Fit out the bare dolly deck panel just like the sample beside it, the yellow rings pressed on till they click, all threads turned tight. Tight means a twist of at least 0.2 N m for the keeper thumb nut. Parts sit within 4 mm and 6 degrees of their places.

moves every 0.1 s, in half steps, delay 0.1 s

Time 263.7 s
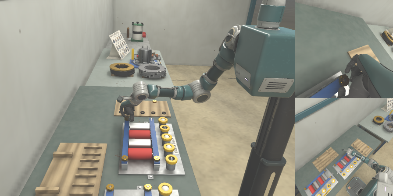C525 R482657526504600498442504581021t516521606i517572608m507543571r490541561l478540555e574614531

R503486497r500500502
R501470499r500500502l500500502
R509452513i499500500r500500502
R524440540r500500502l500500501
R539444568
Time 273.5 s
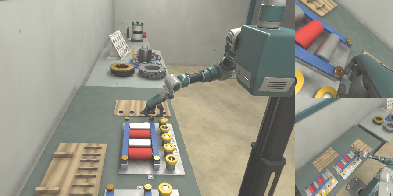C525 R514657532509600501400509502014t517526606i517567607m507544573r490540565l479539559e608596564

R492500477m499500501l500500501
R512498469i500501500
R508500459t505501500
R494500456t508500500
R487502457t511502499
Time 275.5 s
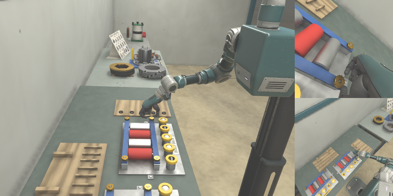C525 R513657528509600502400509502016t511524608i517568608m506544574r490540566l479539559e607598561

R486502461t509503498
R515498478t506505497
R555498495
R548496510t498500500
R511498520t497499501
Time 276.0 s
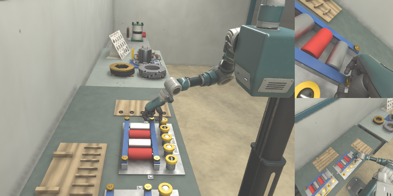C525 R519657523508600501400508502014t520528605i517569608m506544574r490540566l479539559e612598561

R491500528
R493500539i499499499
R508500547
R524500535i499495498
R524498513i500494498e514480515
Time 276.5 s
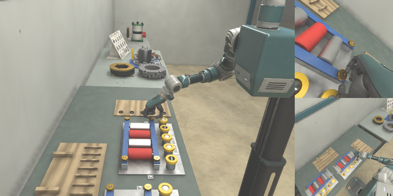C525 R519657532509600501400509502015t517526606i517569608m506544574r490540566l479539559e613593565

Ri500496499
Ri500499500
Ri500501501
R493500498
R463504499
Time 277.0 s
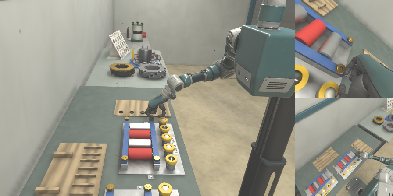C525 R520656532509600501400509502014t517527606i517567608m506544574r490540566l479539559e613592566

R435506495
R455502487
R495498480
R512498466
R507498458t505500500
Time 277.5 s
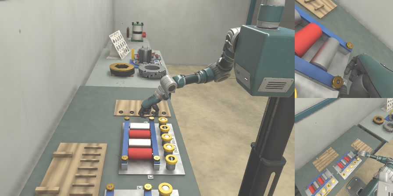C525 R512657530509600502400509502014t511526607i517568608m506544574r490540566l479539559e607597563

R493498455t508500500
R487500460t511502498
R515498478t507504497
R555498495t502503498
R546498511t498500500
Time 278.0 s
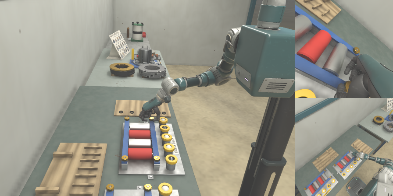C525 R516657522509600502400509502014t521527606i517568608m506544574r490540566l479539559e610598560

R511498520t497500501
R492500527t497499501
R495500538i499500499
R508500547
R517502539i499495498
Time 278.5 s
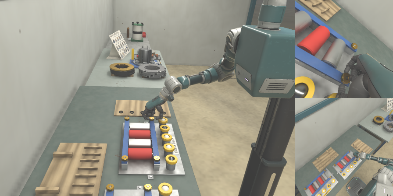C525 R517657529508600502400508501017t517526607i517572609m506544574r490540566l479539559e611594564

R485502517
R445502500i500496499
R455502484i500499500
R494500476
R511498468i500501501
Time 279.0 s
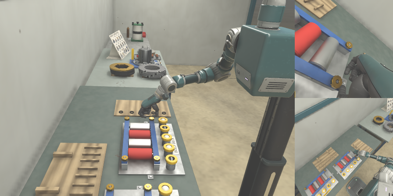C525 R512657531509600502400509502015t513526607i517567607m506544574r490540566l479539559e607596563

R507500461
R493500457t508501499
R486502461t509503499
R513496476t507505498
R555496495t502503498
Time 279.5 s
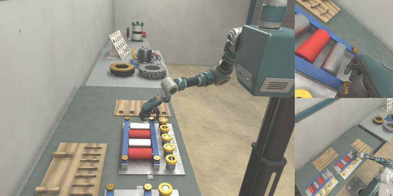C525 R513657522509600502400508502014t520527606i517568608m506544574r490540566l479539559e606600560

R548498510t498500500
R511498520
R491500528
R493500539t499499500i499499499
R508500547
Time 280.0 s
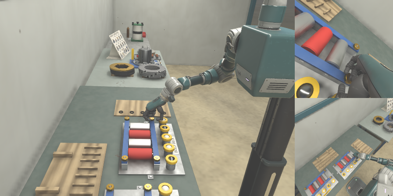C525 R517657526508600502400508501016t518527606i518572609m506544574r490540566l479539559e610595563

R519500535i499495498
R485502514i500494498
R443502498i500496499
R454502486i500499500
R492500480i500501500
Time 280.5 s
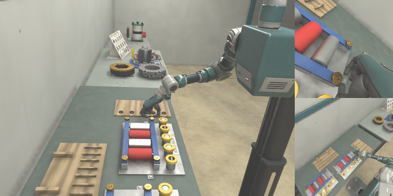C525 R511657531509600502400509502015t514525606i517567607m506544574r490540566l479539559e606596564

R513500479t502502500
R513500479t504501500
R509498480t506501500
Rt507501500
Rt507501499
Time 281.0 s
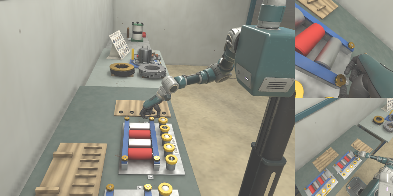C525 R514657529509600502400509502016t515525607i517568607m506544574r490540566l479539559e607597563

Rt506502499
R496500496
Rt503504498
R493500487
R491500478t501505498
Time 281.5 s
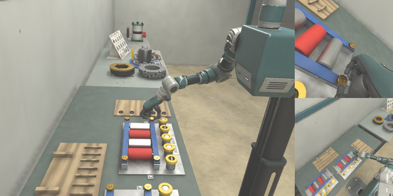C525 R514658527509600501400509502017t520524607i517568607m506544574r490540566l479539559e607597562

R482500473t500505498
R481500474t499506498
R517498484t498505498e511494503
R560494493t498502500
R552494506t498498501
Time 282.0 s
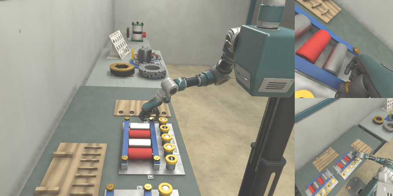C525 R518657523509600502400509502011t519529605i517568607m506544574r490540566l479539559e609598561

R514498515
R490502518t499497501i500499500
R488502522i499499500
hold
R501500516
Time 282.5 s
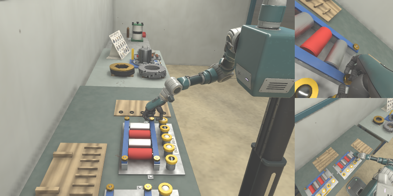C525 R516657526508600501400508501016t517526606i517570608m506544574r490540566l479539559e610595563

Ri499497500
hold
Ri500495499
Ri500494499
R508502506i500493499
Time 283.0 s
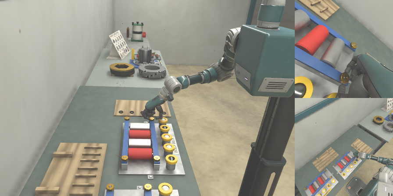C525 R517657527508600502400508502017t517526606i517571609m506544574r490540566l479539559e610595563

R509502516i501492498
R519502523
R522502523i501491497
R488504514
R448506503i501492497
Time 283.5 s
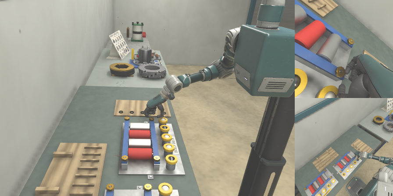C525 R518657532509600501400509502013t517526606i518565607m506544574r490540566l479539559e611592566

R452502490i500498499
R489500480i500503501
R512498478i499504501
R512498478t504501499i499504501
R509498480t506501500
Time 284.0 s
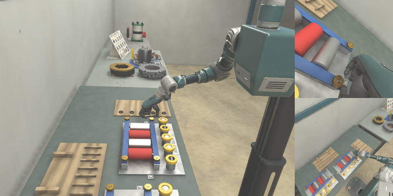C525 R513658530509600502400509502014t511527606i517567607m506544574r490540566l479539559e607596564

Rt508500500
Rt509500500
Rt511500500
R503498486t512498500i500501500
R509498489
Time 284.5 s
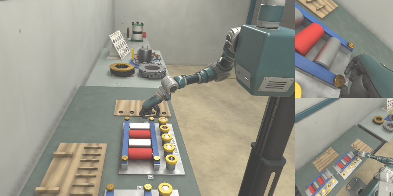C525 R513658530509600502400509502014t512526606i517568608m506544574r490540566l479539559e607595564

R516496491t513498499i500501500
R512496489
R503500489t501500499
R500502492t494500501
Rt493500501
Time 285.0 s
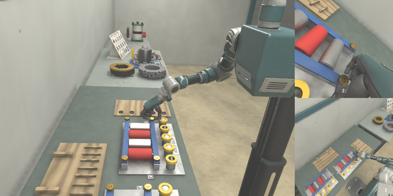C525 R514657527509600502400509502017t523524606i517569608m506544574r490540566l479539559e608596563

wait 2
Rt499500500
hold
Rt500505500i501495500
R502498496
Ri500495500
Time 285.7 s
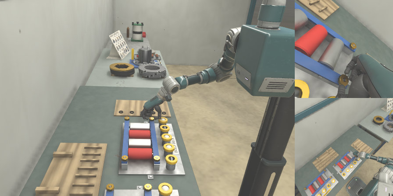C525 R515657527509600501400509502014t518526607i518566608m506544574r490540566l479539559e608596563

Rt500498500
R500500497500506500500t500509496i501490495m500500499r500500499l500500499
R500500497500518500500t502521490i504480488m501500497r500500497l500500497
R501498499500526500500t504530483i506474481l501500497
R501498499500528500500m500500497r500500497
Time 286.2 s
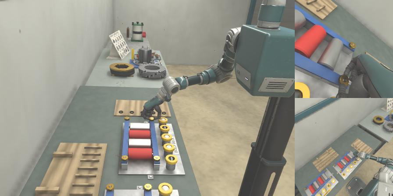C525 R515657527509600501401509510011t517528607i518564608m506544572r490540564l478539557e609599560

R501500499501530501500t505530482i505473480m500500497r500500497l501501498
R501500499501530501500m500500497l501501498
R501500499500530500500t507531481i506471479m500500497r500500497l500500498
R501500499500530500500t507530480m500500497r500500497l500500498
R501500499500528500500i506471478m500500497l500500498
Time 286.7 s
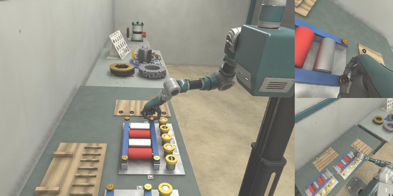C525 R515657527508600498407508536010t514529607i518565608m506544567r490540560l479540554e610607551

R500500500501520499500
R500500500501514499500m500500497r500501498l500501498
R501500501500510500500
R501500501500510500500
R503500500501512501500t509530479m500501499r499501499l500501499
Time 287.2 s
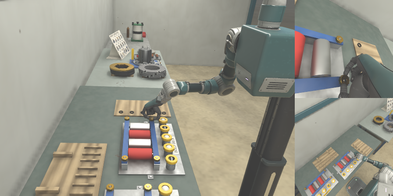C525 R515657527508600497413508549010t513529607i518565608m506544563r491541557l479541551e609610547

R503500500503512500500
R501500501501512499500
R501500501500512500500t510530480r500502500e494504497
R501500501500512500500
R501500501500510500500
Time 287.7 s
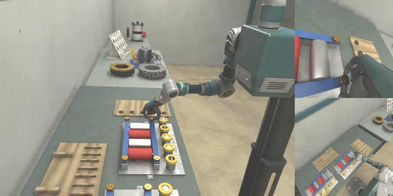C525 R515657527507600497419508558010t513530607i519565608m506545562r490543556l478542551e609611545

R501500501501510499500
R501500501501512499500
R501500501500512500500
R501500499500496500500
Rt512530479
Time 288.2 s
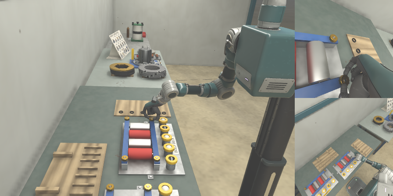C525 R515657527507600496422508562010t513530607i519565608m506545562r490543556l478542551e608612543

hold
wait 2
R501498499t506517491i502483491
Rt499500500i500499500
R501496499t500499500i500501500
R501492499t500498500i500502500
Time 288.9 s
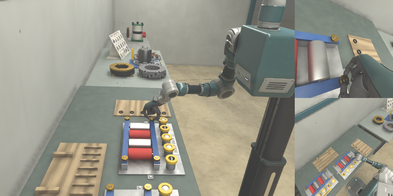C525 R515657527507600497421508560012t513528608i518565609m506545562r490543556l478542551e608612544

R501480499t500498500i500503500
R503462497t501500500i500500499m500500501
R507434493t502495499i499504499m500499505r500500503l500499501
R514412489t502490500i498509499m500498507r500498506l500498505
R526406481t500486504i497514504m500498507r500496505l500498504
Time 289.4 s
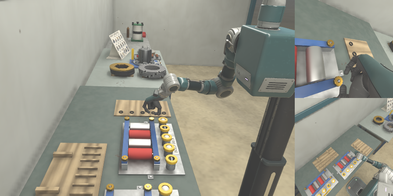C525 R517641526507600497421508561023t515520607i517573608m506543568r490542560l478540554e607611545

R536408474t499488507i498514508m500500506r500498505l501499506e488492514
R543412470t500492506m500501504r500499504
R543418470t500496504m500501503l501500504
R536436474t500498502i500500501r500500502l500500502
R525456482t501499501
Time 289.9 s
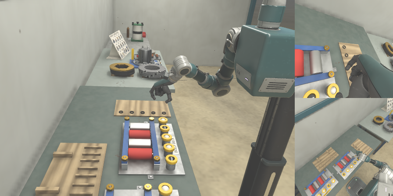C525 R526621519507600497421507561039t514510615i515584616m506544574r490540566l479539559e603611547

R513478491
hold
hold
hold
R502500496
hold
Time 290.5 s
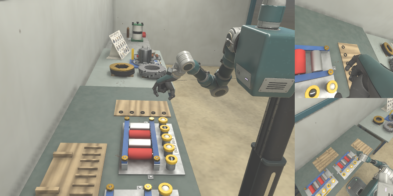C525 R527619518507600496421508561039t515509615i515584616m506544574r490540566l478539559e601611546

hold
hold
hold
hold
hold
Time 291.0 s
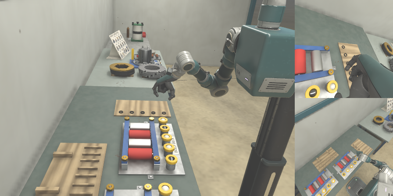C525 R527619518507600496421508561039t515509615i515584616m506544574r490540566l478539559e601611546

hold
hold
hold
hold
hold
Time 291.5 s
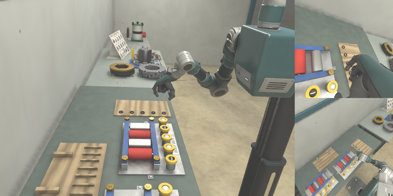C525 R527619518507600496421508561039t515509615i515584616m506544574r490540566l478539559e601611546

done
